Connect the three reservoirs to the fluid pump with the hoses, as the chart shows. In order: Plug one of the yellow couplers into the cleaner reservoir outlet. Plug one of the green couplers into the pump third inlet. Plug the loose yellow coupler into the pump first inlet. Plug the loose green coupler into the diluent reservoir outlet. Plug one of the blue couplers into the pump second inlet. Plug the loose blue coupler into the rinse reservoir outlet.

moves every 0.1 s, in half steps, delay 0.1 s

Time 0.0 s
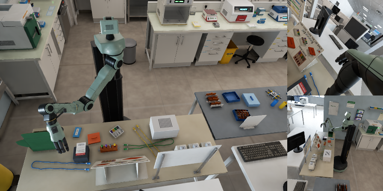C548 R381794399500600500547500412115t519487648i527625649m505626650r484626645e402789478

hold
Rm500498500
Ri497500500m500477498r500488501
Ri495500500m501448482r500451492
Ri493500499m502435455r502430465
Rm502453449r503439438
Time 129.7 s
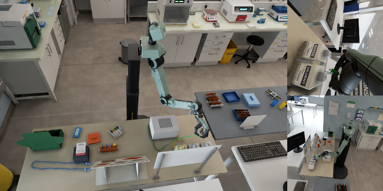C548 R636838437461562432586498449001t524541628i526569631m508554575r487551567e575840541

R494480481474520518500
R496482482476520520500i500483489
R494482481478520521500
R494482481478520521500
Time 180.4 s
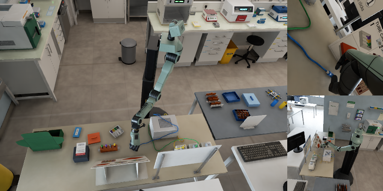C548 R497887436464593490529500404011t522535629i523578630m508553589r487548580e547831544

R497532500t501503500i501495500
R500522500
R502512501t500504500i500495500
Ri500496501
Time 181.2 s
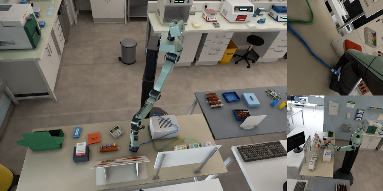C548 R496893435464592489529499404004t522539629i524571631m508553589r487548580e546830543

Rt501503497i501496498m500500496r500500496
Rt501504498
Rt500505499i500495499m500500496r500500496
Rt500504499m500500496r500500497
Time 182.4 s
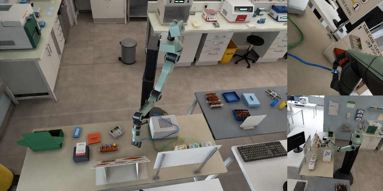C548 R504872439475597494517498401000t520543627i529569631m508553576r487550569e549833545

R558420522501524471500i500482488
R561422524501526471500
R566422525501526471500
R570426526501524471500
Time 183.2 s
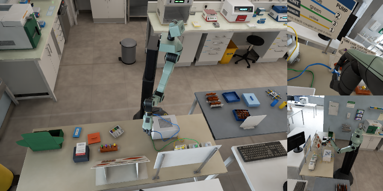C548 R535839449514599493478497403001t522542627i524569631m508554576r487552568e556837546

R585444526499522474500
R589450527499524474500
R592454527499526474500
R594462523496526475500
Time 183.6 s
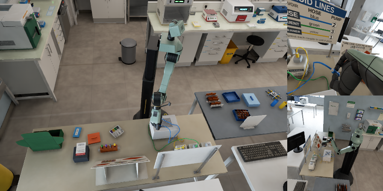C548 R555827455530594487460500408001t522541627i524569631m508554576r487552568e563839546

R595468522493526475500
R594476521492528477500
R592484517491528479500
R590492516490528480500
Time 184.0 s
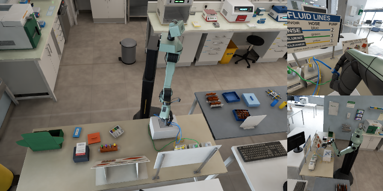C548 R576820459542587473441503419001t522541627i524569631m508554576r487552568e573843548

R588498512487528481500
R589504507486528482500
R588508504486528482500
R587514499483528483500
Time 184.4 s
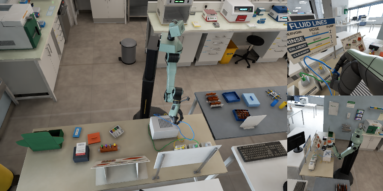C548 R596820460545577455425505434001t522541627i524569631m508554576r487552568e586848555

R586520493479526485500
R584526486478526486500
R583530481477526488500t504516493
R579534476477524488500
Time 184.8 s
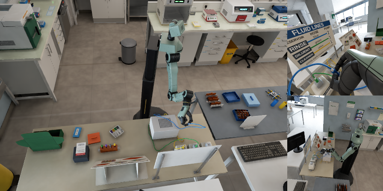C548 R615824457541563434413505450001t522541627i524569631m508554576r487552568e597853565

R573538471477520491500
R568540468479520492500
R566540466479518492500
R562540466477516494500
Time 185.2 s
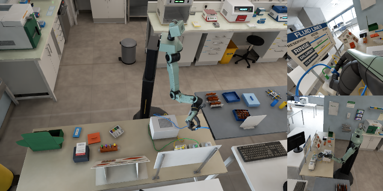C548 R631832449533548419407503464001t523541628i524569631m508554576r487552568e605855571

R556540464481514496500
R546534460485510497500
R535530459491506496500
R519524464497504498500
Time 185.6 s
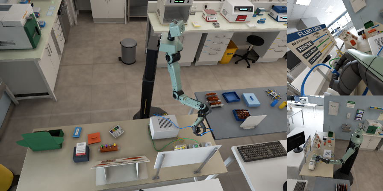C548 R642839440526536410404502473001t523541628i524569631m508554576r487552568e611852569

R509516474
R503506485
Rt502515494i504483489r500500499
Rt502510497i503487492m500501499
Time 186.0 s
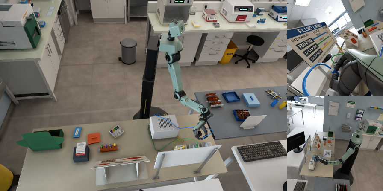C548 R644842435525535410403502474001t523541628i524569631m508554576r487552568e614849565

Rt501506499i502491494
hold
hold
Rt501507497
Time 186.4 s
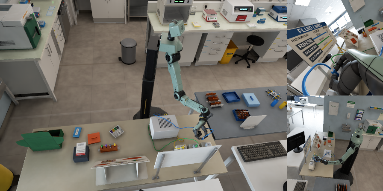C548 R644842435525535410404502474003t523540629i525569630m508555575r487552567e614849565

hold
hold
hold
R515502493
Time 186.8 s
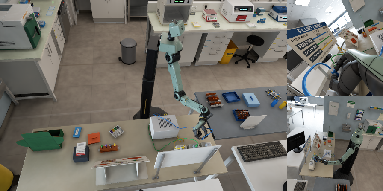C548 R644842435525535410404502474003t523540629i525569630m508555575r487552567e614849565

R529504487497500500500
R538506481
R542508479497500500500
R541506480497500500500
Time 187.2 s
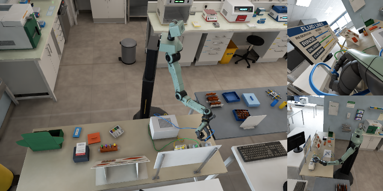C548 R651843432525534409403502474003t523540629i525569630m508555575r487552567e617847563

R536506481497500500500
R531506485t500509496i502491494m500499501
R524508490t500508497i502491495
R512510494t500510495i502492496
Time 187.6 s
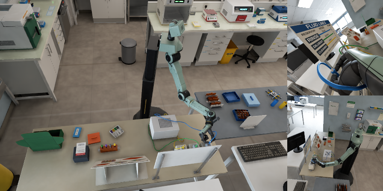C548 R658845428525532409403501474003t523540629i525569630m508554575r487552567e622842558

R502512497i501492496
Rt500509496
R499504502
hold
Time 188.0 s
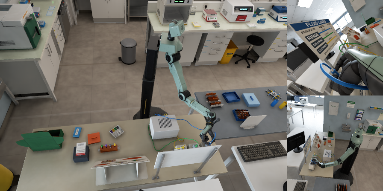C548 R659847427525532409403501474002t522541628i524569631m508554576r487552567e623841557

hold
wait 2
R503500500
hold
R502504501499500502500
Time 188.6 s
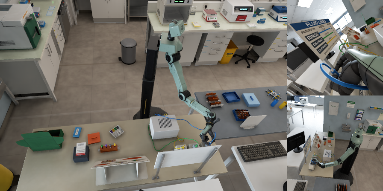C548 R659847427525532409403501474002t522541628i524569631m508554576r487552567e623841557

R500506500
R500506500
R500504500499500502500
R500506500
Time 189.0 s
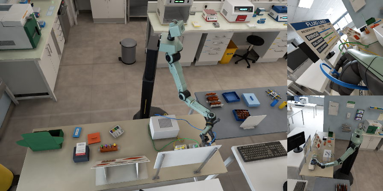C548 R660848427525532408403500474002t522541628i524569631m508554576r487552567e623841557

Rt501510496i502490495
Rt501512495i502488494
Rt502514494i503486493
Rt502516492i503485491
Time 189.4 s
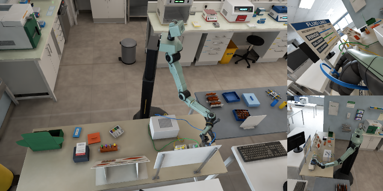C548 R660848427525531408404499474002t522541628i524569631m508554576r487552567e623841557

Rt502518491i503483490
Rt502519490i503481488
hold
hold
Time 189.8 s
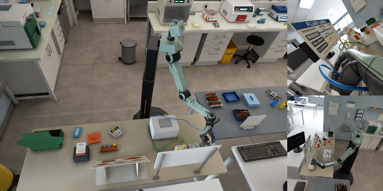C548 R660849427525531408404499474001t522541628i527569631m508554576r487552567e624841557

R497502500
hold
R499502502499500502500
R499502502498500503500
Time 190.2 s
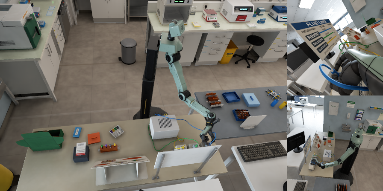C548 R660849427525531408404499474001t522541628i526569631m508554576r487552567e624841557

R499504502496500505500
R497506500496500505500
R499510502498500506500
R499514502497500508500
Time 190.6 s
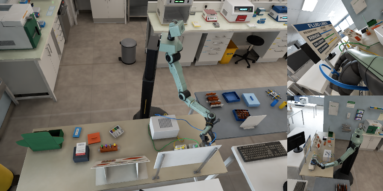C548 R660849427524530408404495474001t522541628i526569631m508554576r487552567e624841558

R500518500499500509500
R500524500499500509500
R500528500499500509500
R500532500500500507500
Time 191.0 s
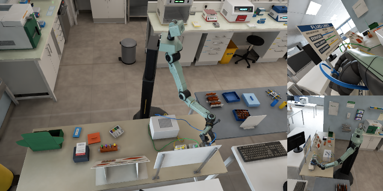C548 R660850427522528407404488474001t524541628i526569631m508554576r487552567e624841557

R500532500
R500532500503500502500
hold
hold
R498530499507500490500
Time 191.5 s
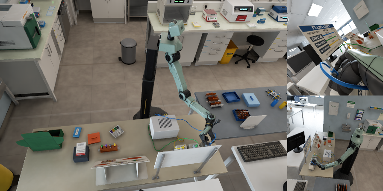C548 R660850427521528407404486474001t526541628i526569631m508554576r487552567e624841557

R494530498508500481500
R496528499505500486500
hold
hold
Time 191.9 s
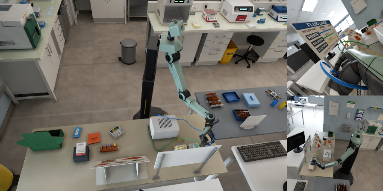C548 R659851427524529407404496473001t526541628i526569631m508554576r487552567e623841558

hold
hold
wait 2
R497508498508500486500t499517492i502483490m500500501r500499501
R494498498510500473500t498508497i501494495m500499506r500498506
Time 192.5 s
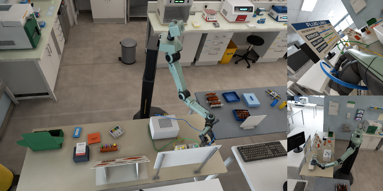C548 R659851427525529408404498473001t526541628i526569631m508554576r487552567e623841558

R494498498507502480500t497497501i499506498m500499510r500497511
Rt498493500i498510499m500501509r500499509
R497500498t498492500i498511500m500500504r500499507
Rt499493500i498506501m500500504
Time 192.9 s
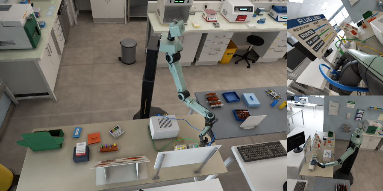C548 R659851427528530409404510474009t523537629i524576630m508553585r487549577e622842558

Rt500498500m499500504
Ri500499500m499500505
Rt500502500m499500506
R501500498t500501500m500500505
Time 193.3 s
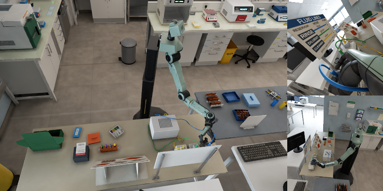C548 R659851427528530409404510474014t522533629i523579630m508552589r487548579e622842558

R495496511
R490488527
R483480547m500500499
R476472561m500500498
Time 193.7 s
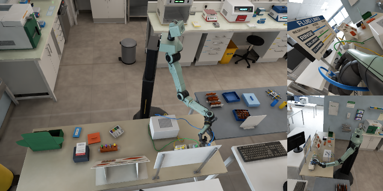C548 R657849431528530409404510474013t522534629i523579630m508552593r487548579e621844560

R466470564
R460468562t500499500i500501500m500500498
R461466558t500494500i499504500
R462462556t500489502i499508500
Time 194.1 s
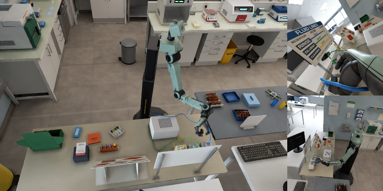C548 R649842445528531409404511474013t522534629i523579630m508552590r487548579e614852571

R463456555t500485501i499509500
R468448551t500488499
R473446545t500492498
R479450536t500501499
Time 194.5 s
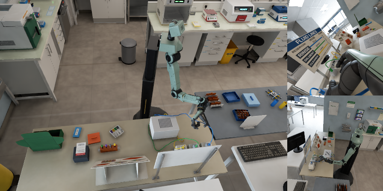C548 R642832457528530409404510474033t522519629i522589631m508552590r487548579e609856578

R484460525t500504500
R489472519t500505500
R493486510
R498496503
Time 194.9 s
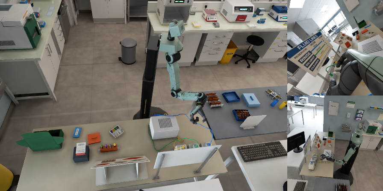C548 R638824463528530409404510474029t522522628i522589631m508552590r487548579e608857580

hold
hold
hold
R500498500
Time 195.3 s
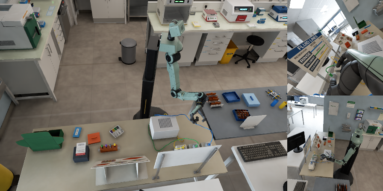C548 R638824463528530409404510474029t522523628i522589631m508552590r487548579e608857580

hold
hold
hold
hold
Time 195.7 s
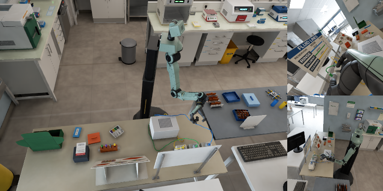C548 R638824463528530409404510474029t522523628i522589631m508552590r487548579e608857580

hold
hold
hold
hold
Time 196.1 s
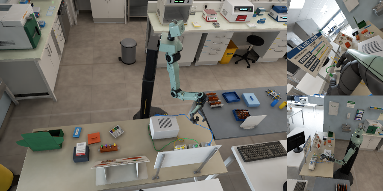C548 R638824463528530409404510474029t522523628i522589631m508552590r487548579e608857580

done
